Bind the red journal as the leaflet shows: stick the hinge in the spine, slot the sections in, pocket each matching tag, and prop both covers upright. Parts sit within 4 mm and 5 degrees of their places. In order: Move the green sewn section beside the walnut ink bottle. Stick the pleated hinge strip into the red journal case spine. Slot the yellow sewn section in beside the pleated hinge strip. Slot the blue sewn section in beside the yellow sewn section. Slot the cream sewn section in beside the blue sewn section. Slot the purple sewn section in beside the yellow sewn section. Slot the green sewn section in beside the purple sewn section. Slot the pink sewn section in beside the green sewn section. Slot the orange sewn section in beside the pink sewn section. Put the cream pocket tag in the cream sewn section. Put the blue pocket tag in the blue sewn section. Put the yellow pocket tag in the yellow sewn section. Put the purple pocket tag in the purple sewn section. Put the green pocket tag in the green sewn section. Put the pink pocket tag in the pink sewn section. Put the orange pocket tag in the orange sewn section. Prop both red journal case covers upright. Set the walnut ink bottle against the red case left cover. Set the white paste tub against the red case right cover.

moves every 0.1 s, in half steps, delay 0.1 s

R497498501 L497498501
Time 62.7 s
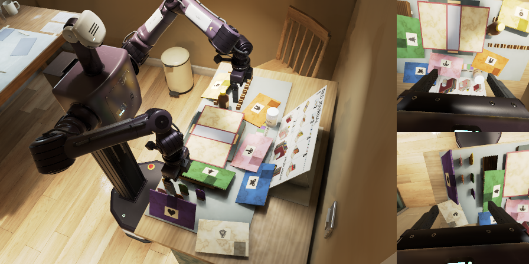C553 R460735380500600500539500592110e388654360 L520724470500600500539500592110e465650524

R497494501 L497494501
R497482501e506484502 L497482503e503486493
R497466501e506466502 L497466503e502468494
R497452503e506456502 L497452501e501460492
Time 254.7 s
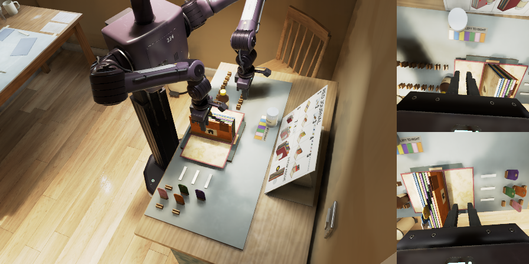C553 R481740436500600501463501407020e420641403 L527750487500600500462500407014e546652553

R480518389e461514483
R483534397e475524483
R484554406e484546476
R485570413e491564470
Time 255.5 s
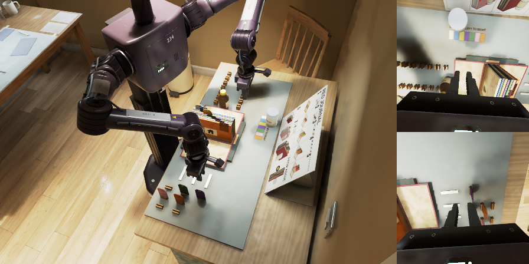C553 R475761393500600501463501407020e408660392 L527750487500600500462500407014e546652553

R497522481498500499500
R499504497
hold
hold
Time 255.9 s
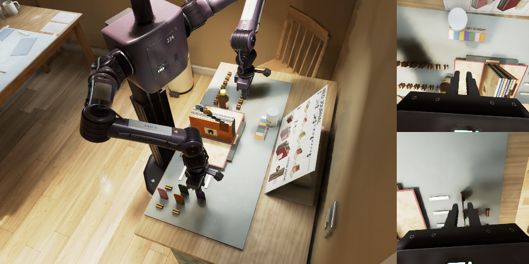C553 R474768387500600500462500407020e408664392 L527750487500600500462500407014e546652553

hold
hold
hold
R500498504
hold
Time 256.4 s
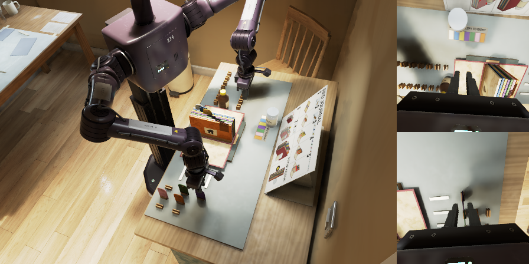C553 R474768387500600500462500407020e408664392 L527750487500600500462500407014e546652553

hold
hold
R499506502
R499516502
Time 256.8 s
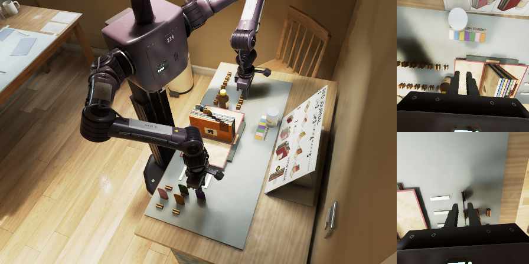C553 R474768387500600500462500407020e408664392 L527750487500600500462500407014e546652553

R499530502
R499540502
R499538502
R499528502500500500480
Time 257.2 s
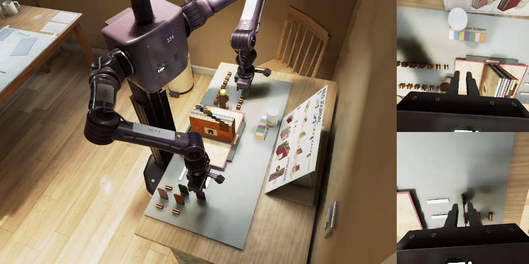C553 R475776387500600500462500407020e410667391 L527750487500600500462500407014e546652553

R499514502
hold
hold
hold
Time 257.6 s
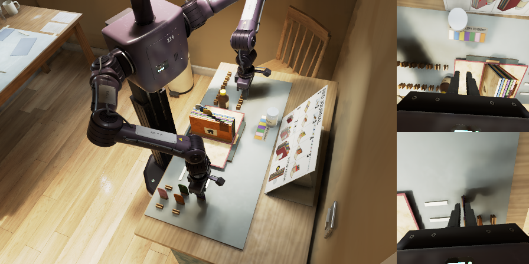C553 R475779388500600500462500407004e411670391 L527750487500600500462500407014e546652553

hold
R500496504
R500486504
R500470504
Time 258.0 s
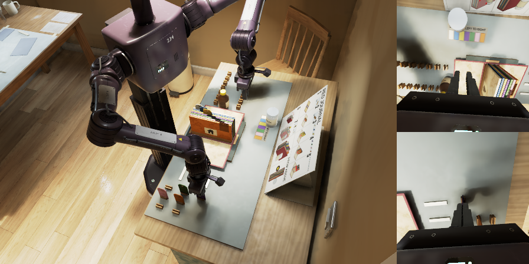C553 R475778387499600499462499407001e411669391 L527750487500600500462500407014e546652553

R500444504
R498420504
R497398503
R498384504e482444512
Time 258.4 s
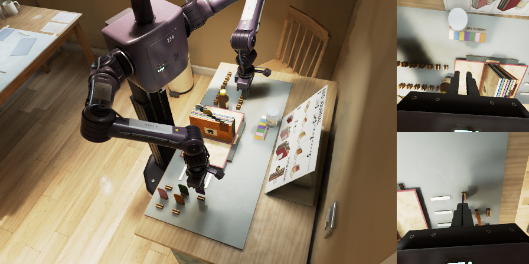C553 R475764388500600500462500407001e408664392 L527750487500600500462500407014e546652553

R499386508
R501394518
R507414540e505454518
R512438562e513452521
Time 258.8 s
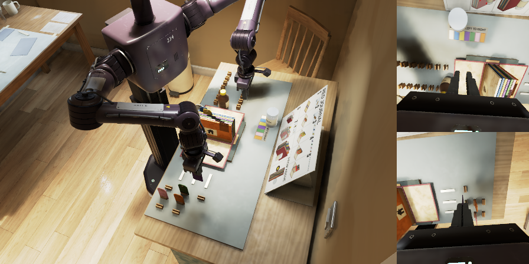C553 R475740390500600500462500407001e403653394 L527750487500600500462500407014e546652553

R516462585e523464518
R520482605500500500500e534466521
R522494616e545472522
R522498621e553484519
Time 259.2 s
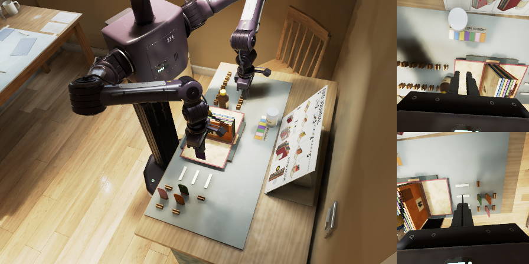C553 R479733410500600499462499407001e407644399 L527750487500600500462500407014e546652553

R524498621e559492519
R522500621e566494524
R522500621e571496528
R522498621e576498537
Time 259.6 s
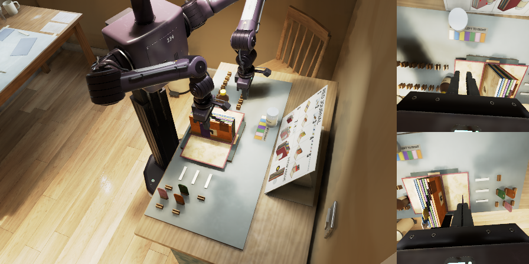C553 R485733437500600499462499407001e420641404 L527750487500600500462500407014e546652553

R522498621e577498544
R520504615e575502548
R514524584
R507540549
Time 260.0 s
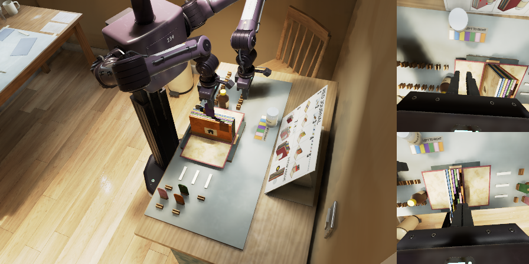C553 R490734460500600499462499407001e437640414 L527750487500600500462500407014e546652553

R502530520
hold
hold
hold
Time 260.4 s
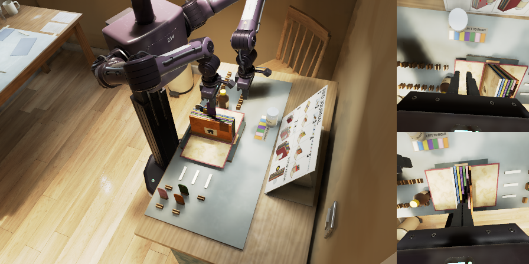C553 R491740467500600500462500407001e443643417 L527750487500600500462500407014e546652553

hold
hold
hold
R496500498
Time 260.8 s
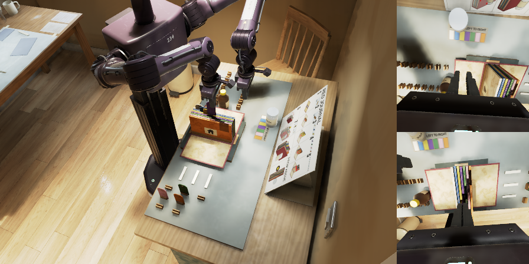C553 R491739467500600500462500407001e443643417 L527750487500600500462500407014e546652553

R494502499
R494504499
R496510500
R497514501502498501500
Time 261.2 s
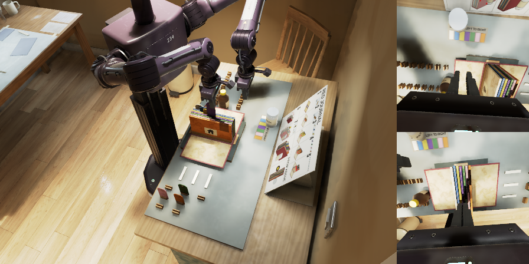C553 R491740467500600500462500407001e443643416 L527750487500600500462500407014e546652553

R497514501
R498510499
hold
hold
